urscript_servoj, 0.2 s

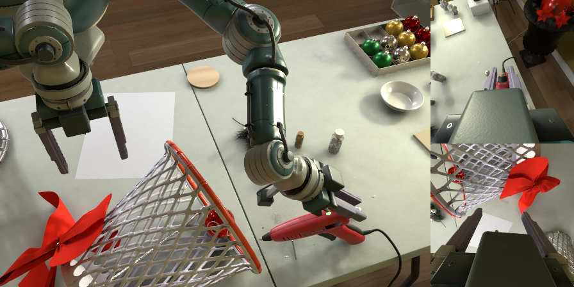R joints 93 0 -84 88 93 -96 88, 292 46 267, 0 0 -100, 0 -100 0, 80. L joints 58 42 -74 62 23 -83 106, 434 459 130, 18 73 -66, 97 -25 -1, 21. Torso joints 572. Camera 716 108 769, -61 19 -77, 31 95 0
servoj([1.6306, -0.0015, -1.4611, 1.5299, 1.6269, -1.6823, 1.5385]) # right
rq_move(0) # right
servoj([1.0054, 0.7275, -1.2997, 1.0769, 0.4036, -1.4496, 1.8443]) # left
rq_move(188) # left
set_torso([0.572])

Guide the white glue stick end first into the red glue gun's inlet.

rq_move(177) # left
